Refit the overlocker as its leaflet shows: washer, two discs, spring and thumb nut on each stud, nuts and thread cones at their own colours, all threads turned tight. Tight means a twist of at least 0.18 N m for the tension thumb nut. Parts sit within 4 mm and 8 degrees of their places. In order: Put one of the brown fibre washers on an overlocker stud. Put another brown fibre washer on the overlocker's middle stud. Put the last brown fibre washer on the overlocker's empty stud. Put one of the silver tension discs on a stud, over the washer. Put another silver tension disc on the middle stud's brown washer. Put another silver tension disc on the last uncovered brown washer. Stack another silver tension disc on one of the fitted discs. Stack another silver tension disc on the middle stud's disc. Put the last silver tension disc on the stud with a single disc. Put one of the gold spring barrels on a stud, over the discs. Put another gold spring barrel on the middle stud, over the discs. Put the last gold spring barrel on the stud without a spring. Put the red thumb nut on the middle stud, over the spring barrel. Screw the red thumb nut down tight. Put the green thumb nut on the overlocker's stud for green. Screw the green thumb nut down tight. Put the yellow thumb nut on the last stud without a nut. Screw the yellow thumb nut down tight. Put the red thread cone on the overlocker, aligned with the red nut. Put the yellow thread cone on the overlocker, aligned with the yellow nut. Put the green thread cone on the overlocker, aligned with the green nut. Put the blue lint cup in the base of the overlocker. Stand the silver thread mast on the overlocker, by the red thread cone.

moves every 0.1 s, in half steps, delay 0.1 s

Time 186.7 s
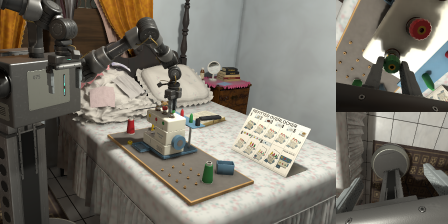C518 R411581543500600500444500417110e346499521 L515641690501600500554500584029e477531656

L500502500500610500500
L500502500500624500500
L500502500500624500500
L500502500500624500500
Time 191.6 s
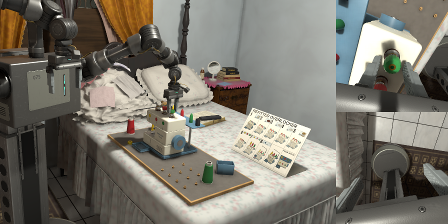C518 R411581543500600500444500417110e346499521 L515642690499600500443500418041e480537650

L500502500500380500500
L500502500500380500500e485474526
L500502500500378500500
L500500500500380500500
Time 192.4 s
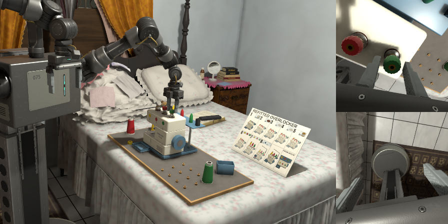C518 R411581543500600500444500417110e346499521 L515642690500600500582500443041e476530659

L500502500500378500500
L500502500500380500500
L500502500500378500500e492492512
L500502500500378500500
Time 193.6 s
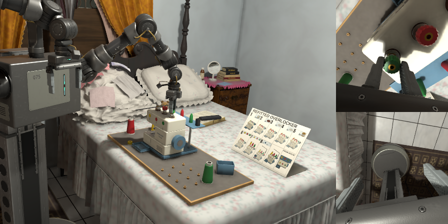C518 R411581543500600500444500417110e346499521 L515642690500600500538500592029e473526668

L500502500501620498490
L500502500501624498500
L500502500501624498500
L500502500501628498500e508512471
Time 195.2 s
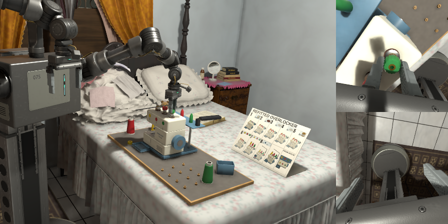C518 R411581543500600500444500417110e346499521 L515642690499600500443500418029e482542645

L500502500500626500500
L500502500500626500500e506520487
L500502500500626500500
L500502500500624500500
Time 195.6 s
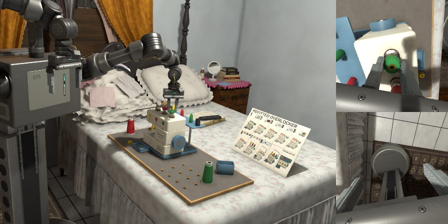C518 R411581543500600500444500417110e346499521 L515642690500600500400500502029e484549641

L500502500500624500500
L500502500500626500500e503514495
L500502500500626500500e499496502
L500502500500618500500
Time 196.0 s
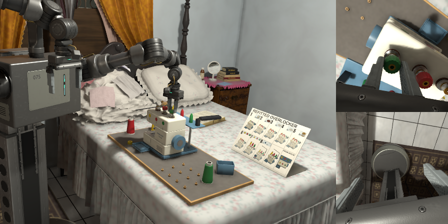C518 R411581543500600500444500417110e346499521 L515642690500600501437500578029e485552640

L500502500500578500500
hold
hold
hold
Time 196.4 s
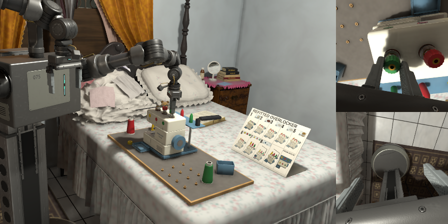C518 R411581543500600500444500417110e346499521 L515642690500600501478499597029e486554639

L500502500500500500512
hold
hold
hold
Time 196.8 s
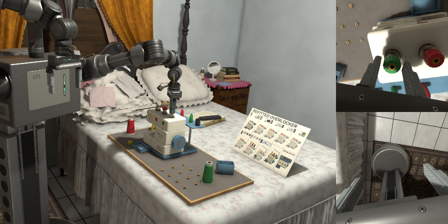C518 R411581543500600500444500417110e346499521 L515642690500600501478499598041e486554639

L499502502500492500500
L499502502500452500500e494480508
L500502500500406500500
L500502500500380500500
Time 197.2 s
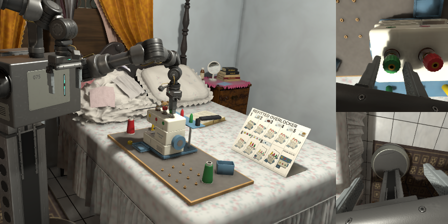C518 R411581543500600500444500417110e346499521 L515642690500600501458500591041e486553640

L497502501500376500500
L498502499500374500500e489466516
L501500498500374500500
L500500500500376500500
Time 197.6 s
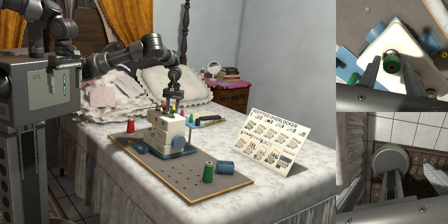C518 R411581543500600500444500417110e346499521 L515642690500600500404500526041e484548642

L499502502500376500500
L500502500500376500500e486468520
L500502500502374501500
L500500500502374501500
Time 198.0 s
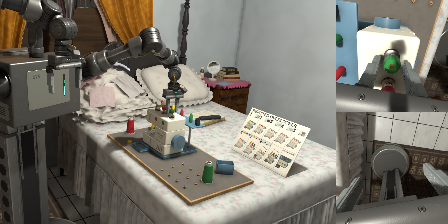C518 R411581543500600500444500417110e346499521 L515642690500600500418500443041e482542646

L498500499500376500500
L499502497500374500500e485468526
L500502500500374500500
L502502501500376500500
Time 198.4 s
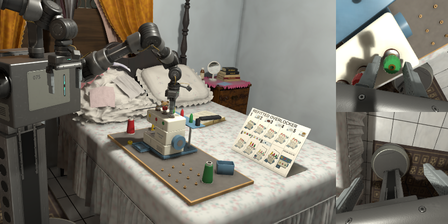C518 R411581543500600500444500417110e346499521 L515642690499600499501499400041e479536652

L500502500500376500500
L500502500502376501500e485474526
L500500500502376501500
L500500500500374500500
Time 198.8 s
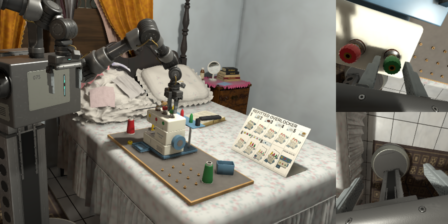C518 R411581543500600500444500417110e346499521 L515642690500600500570500428041e478533656

L498502499500374500500
L500502500500374500500
L500502500502374501500e486480531
L500502500500374500500
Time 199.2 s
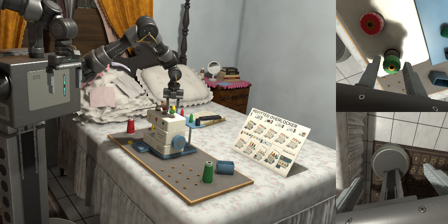C518 R411581543500600500444500417110e346499521 L515642690500600500598500518041e475528663

L500502500500376500500e490488518
L500502500500376500500
L500502500500384500481
L500502500500422500500
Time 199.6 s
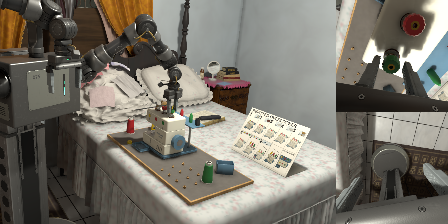C518 R411581543500600500444500417110e346499521 L515642690501600500559500581041e474527666

hold
hold
L500500500500508500500
L500502500500548500500
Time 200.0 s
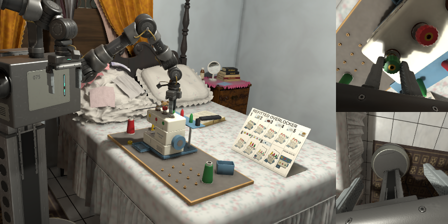C518 R411581543500600500444500417110e346499521 L515642690501600500539500592029e473526669

L500502500500594500490
L500502500500620500500
L500502500500624500500
L500502500500626500500
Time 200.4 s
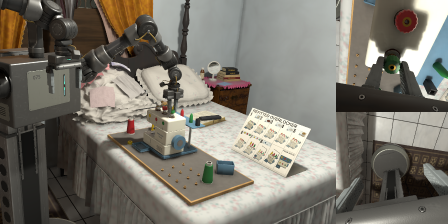C518 R411581543500600500444500417110e346499521 L515642690500600500591500542029e475529662

L500502500500626500500
L500502500500626500500
L500502500500624500500e508512474
L500502500501626498500
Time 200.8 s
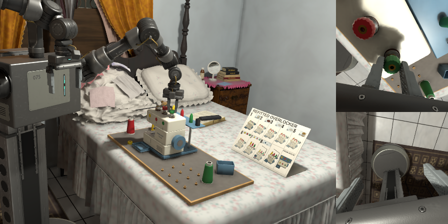C518 R411581543500600500444500417110e346499521 L515642690500600499591500457029e478532656

L500502500501626498500
L500502500500626500500
L500502500498626499500
L500502500498626499500e506516480
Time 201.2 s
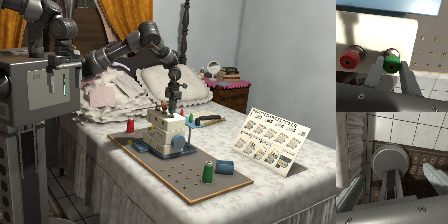C518 R411581543500600500444500417110e346499521 L515642690499600500526500403029e480537650

L500502500498626499500
L500502500498624499500
L500502500498624499500
L500502500498624499500e507520486
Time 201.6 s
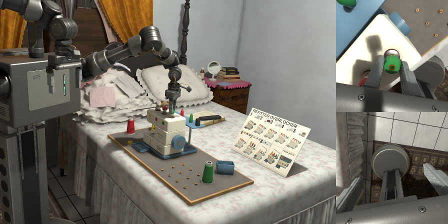C518 R411581543500600500444500417110e346499521 L515642690499600500451500413029e481541647

L500502500498626499500
L500502500500626500500
L500502500500626500500e507520486
L500502500500626500500
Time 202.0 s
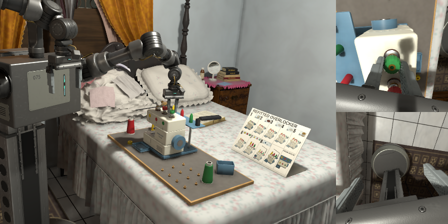C518 R411581543500600500444500417110e346499521 L515642690500600501402500482029e483546643

L500502500500626500500
L500502500500624500500
L500502500500624500500e506520492
L500502500500626500500e503508499
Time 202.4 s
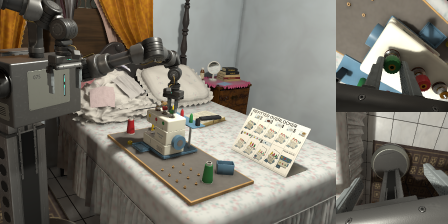C518 R411581543500600500444500417110e346499521 L515642690500600501430500571029e486553640

L500502500500618500500e499496502
L500502500500578500500
L500502500500532500500
hold
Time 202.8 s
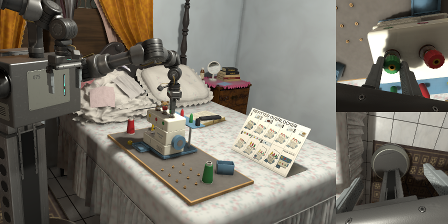C518 R411581543500600500444500417110e346499521 L515642690500600501479500598029e486553639

hold
L500502500500500500512
hold
hold
hold
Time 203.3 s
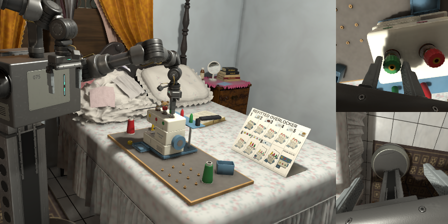C518 R411581543500600500444500417110e346499521 L515642690500600501479500598041e486553639

L499502502500492500500
L499502502500450500500
L500502500500406500500e492472512
L500500500500380500500
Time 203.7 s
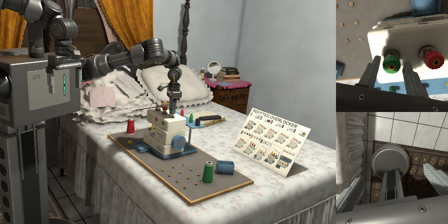C518 R411581543500600500444500417110e346499521 L515642690500600501467499595041e486553640

L498500499500376500500
L498502499500374500500
L500502500500374500500e488468518
L500500500500374500500
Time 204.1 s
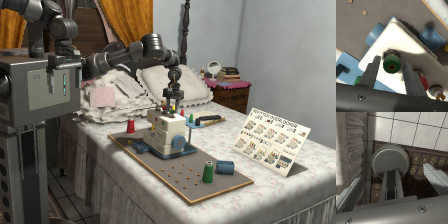C518 R411581543500600500444500417110e346499521 L515642690500600500404500527041e483546643

L500500500500376500500
L498502499500374500500e488468518
L498502499500374500500
L500502500500374500500
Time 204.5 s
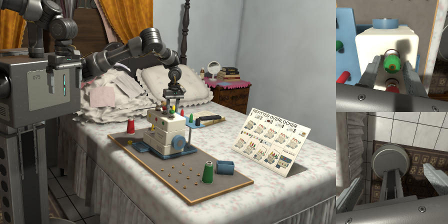C518 R411581543500600500444500417110e346499521 L515642690500600500417500444041e481540648

L500502500502376501500
L500500500502374501500e485470526
L500500500500374500500
L500500500500376500500
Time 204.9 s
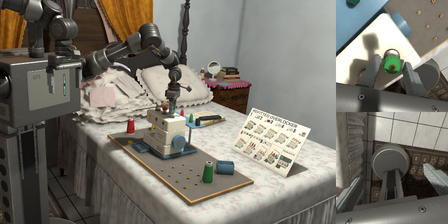C518 R411581543500600500444500417110e346499521 L515642690499600500479500402041e480537651

L500502500500374500500
L500502500500376500500e486474527
L501502498500374500500
L501500498502374501500
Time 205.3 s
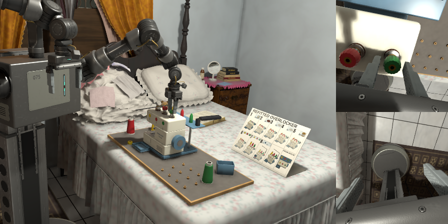C518 R411581543500600500444500417110e346499521 L515642690500600499561499421041e478532657

L500502500502374501500e484478530
L500500500500374500500
L497502501500374500500
L499502502500374500500
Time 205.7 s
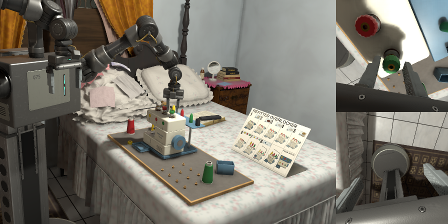C518 R411581543500600500444500417110e346499521 L515642690500600499600500508041e474528665

L500502500500374500500e493492510
L500502500500374500500
L500502500502382501481
L501500498499424502500
